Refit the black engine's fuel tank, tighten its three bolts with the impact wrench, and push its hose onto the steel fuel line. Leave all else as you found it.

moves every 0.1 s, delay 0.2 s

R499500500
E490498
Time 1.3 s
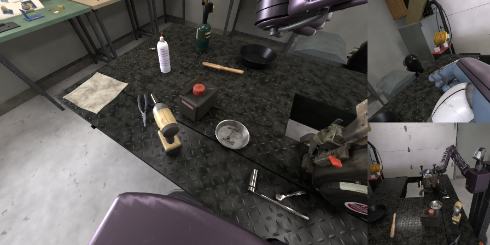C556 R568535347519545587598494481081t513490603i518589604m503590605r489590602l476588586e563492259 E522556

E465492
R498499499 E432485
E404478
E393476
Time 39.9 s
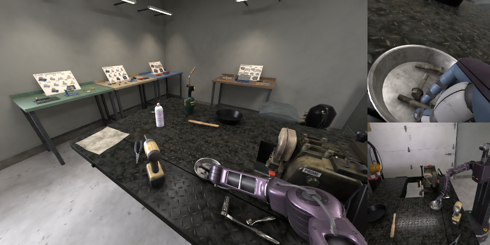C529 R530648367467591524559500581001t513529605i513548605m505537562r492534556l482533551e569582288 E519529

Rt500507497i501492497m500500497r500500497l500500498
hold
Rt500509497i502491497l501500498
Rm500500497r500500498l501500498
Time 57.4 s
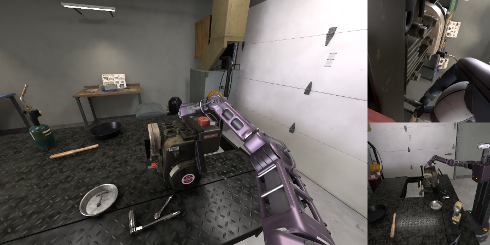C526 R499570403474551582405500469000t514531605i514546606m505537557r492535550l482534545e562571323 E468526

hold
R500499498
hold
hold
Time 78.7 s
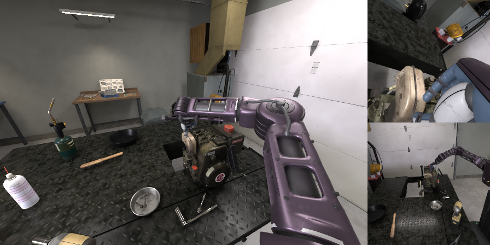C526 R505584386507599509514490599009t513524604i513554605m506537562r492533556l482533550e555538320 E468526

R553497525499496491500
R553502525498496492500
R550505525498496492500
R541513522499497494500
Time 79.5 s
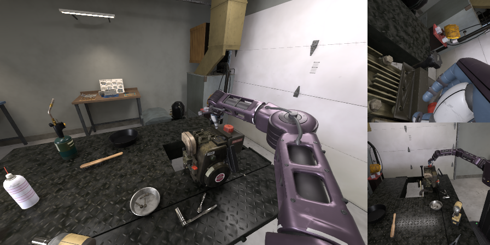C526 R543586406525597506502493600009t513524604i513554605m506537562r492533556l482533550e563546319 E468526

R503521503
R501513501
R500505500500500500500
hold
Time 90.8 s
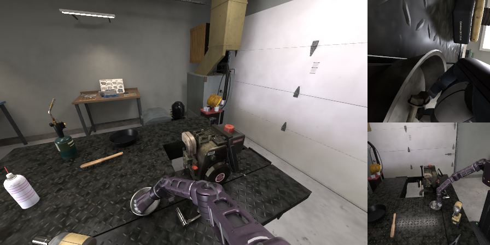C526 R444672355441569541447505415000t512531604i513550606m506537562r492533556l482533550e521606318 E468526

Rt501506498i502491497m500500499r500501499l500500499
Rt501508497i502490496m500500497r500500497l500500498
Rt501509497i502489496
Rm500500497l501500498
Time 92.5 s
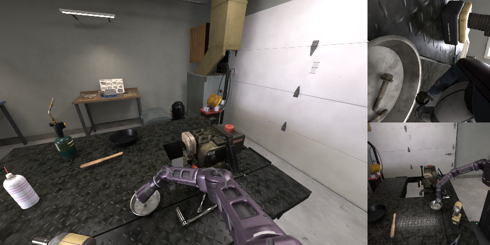C526 R446657358440567544454516413000t513532604i513547606m506537556r492535550l482534545e529597323 E468526

R511467516515487494500
R511468516516487494500
R512467516516487494500
R512467516515487493500
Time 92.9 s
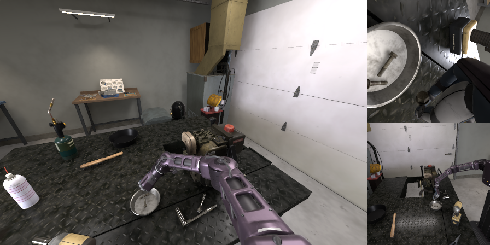C526 R450644365437562546472537411000t513532604i514548606m506537556r492534550l482534546e531587326 E468526

R513467516515487493500
R513467517515487493500
R514468516515487492500
R515467517515488492500
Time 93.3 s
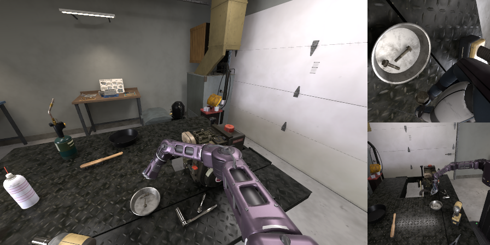C526 R455632371433558547491556418000t513532604i514548606m506537556r492534550l482534546e533578328 E468526

R515468517515488492500
R516468517515488492500
R516469516515488491500
R517469516515488490500
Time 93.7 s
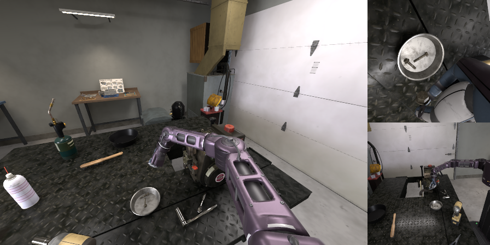C526 R461620378431556547511571431000t513532604i514548606m506537556r492534550l482534546e534570329 E468526

R517469516515488490500
R518469517515488490500e502479499
R519470517514488489500
R519471517514489489500
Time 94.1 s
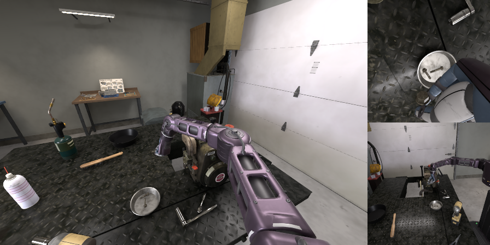C526 R468608385431555546530581449000t513532604i514548606m506537556r492534550l482534546e535563329 E468526

R520473516514489489500
R521473517514489489500e504483497
R522473517514489488500e503480496
R523473517514489488500
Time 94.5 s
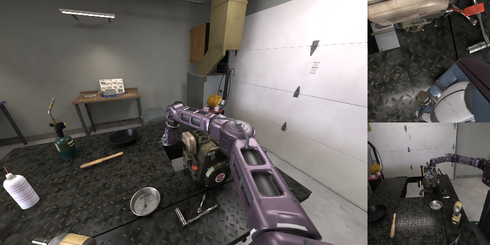C526 R476596393432557546550582474000t513532604i514548606m506537556r492534550l482534546e537554328 E468526

R524475516513490487500
R525476516513490487500
R526477516513490486500
R527479516513490486500
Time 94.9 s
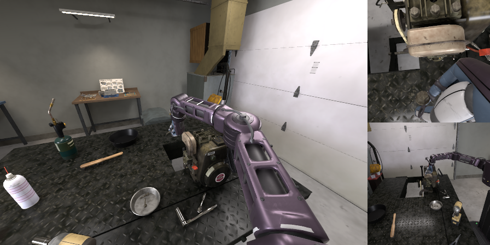C526 R485588399434559547564577493000t513532604i514548606m506537556r492534550l482534546e538549327 E468526

R529480516512490486500
R530481515512491486500
R532483515512491485500
R533485515511491484500
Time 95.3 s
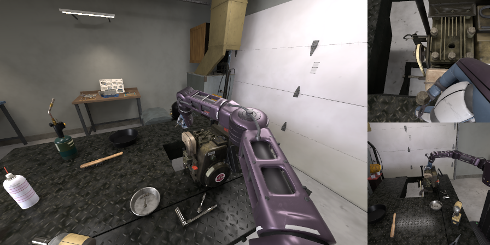C526 R496580406439563548576563515000t513532604i514548606m506537556r492534550l482534546e541546326 E468526

R536487514511491484500
R537490514510491484500
R539493513510491484500
R542495512510491483500
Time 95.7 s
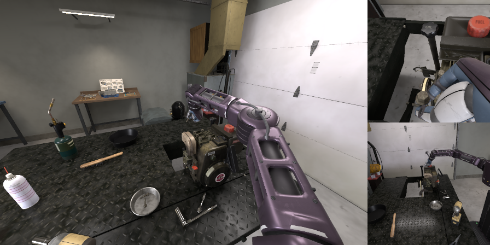C526 R511575413447568551585540535000t513532604i514548606m506537556r492534550l482534546e547544324 E468526

R544499511509492483500
R545503510508492483500
R545510510507492483500
R541516509507493485500
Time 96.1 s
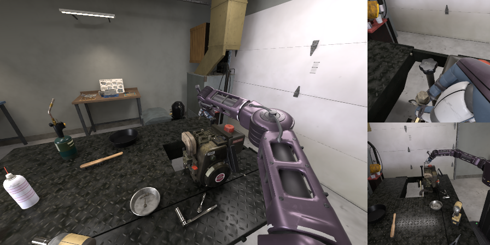C526 R526574418456572553587518547000t513532604i514548606m506537556r492534550l482534546e553546323 E468526

R526526508504495490500
R509532506502498495500
R499531503
R497524501
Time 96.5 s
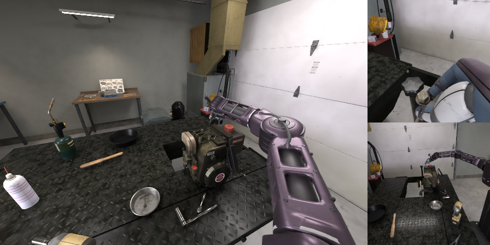C526 R539582422464575555584500555000t513532604i514548606m506537556r492534550l482534546e560550322 E468526

R499514499
hold
hold
hold
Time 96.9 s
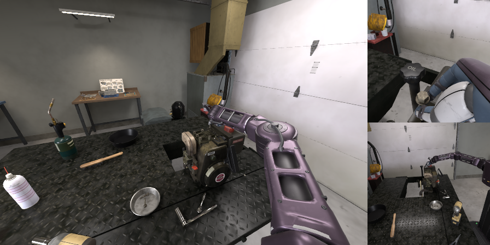C526 R539591423465575555584499554000t513532604i514548606m506537556r492534550l482534546e559554323 E468526

hold
hold
hold
R499498498
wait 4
R500500498
R500501498
R500502498
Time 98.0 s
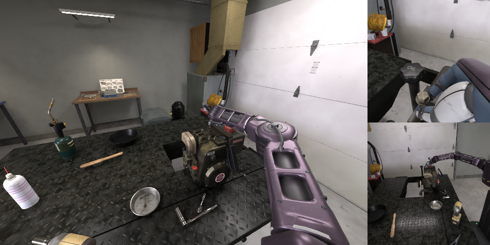C526 R539591423465575555584500554000t513532604i514548606m506537556r492534550l482534546e559554323 E468526

R500502498
R500503498
R500503498
hold
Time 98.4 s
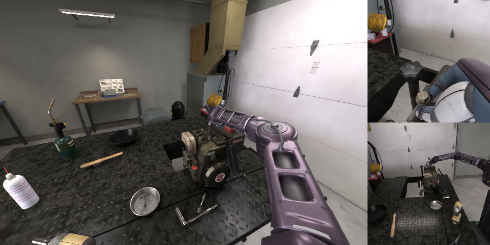C526 R539592423465575555584499554000t513532604i514548606m506537556r492534550l482534546e560555323 E468526

hold
hold
R499500499
R499501499
hold
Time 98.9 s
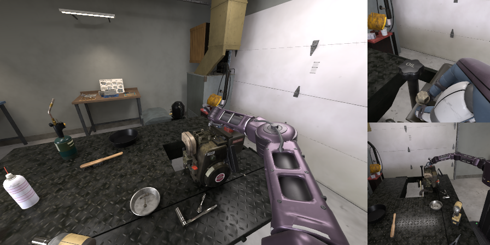C526 R539593423465575555584499554000t513532604i514548606m506537556r492534550l482534546e560555323 E468526

R500501498
R500501498
R500502498
hold
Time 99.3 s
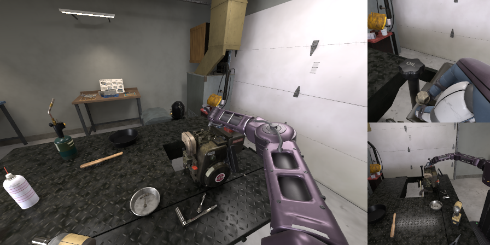C526 R539593423465575555584500554000t513532604i514548606m506537556r492534550l482534546e559555323 E468526

R499501498
hold
hold
hold
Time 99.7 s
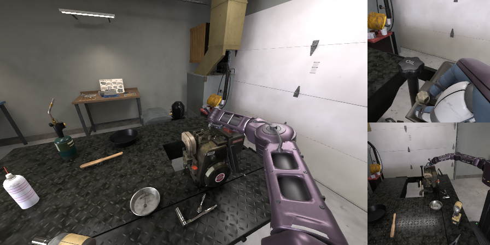C526 R539594423465575555584500554000t513532604i514548606m506537556r492534550l482534546e559556323 E468526

Rt500505499i501495499
Rt500502500i500498500
Rt500499500i500501500
Rt500497499i500503499
